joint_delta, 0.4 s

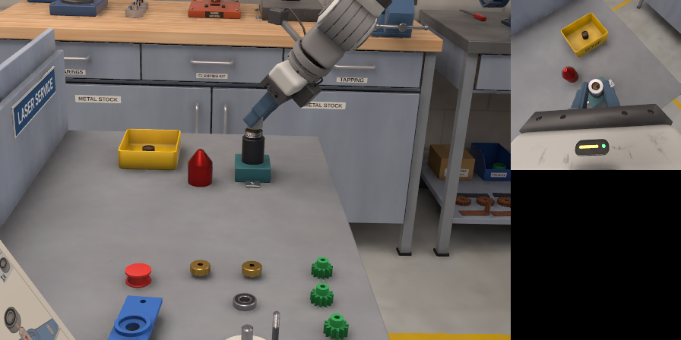R joints 23 34 107 -82 19 -75, 621 -312 107, 39 -51 -77, -79 -61 0, 27. Torso joints 525. Camera 1102 703 453, -40 -84 -37, -91 42 4

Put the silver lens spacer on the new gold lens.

R500501497520500479514
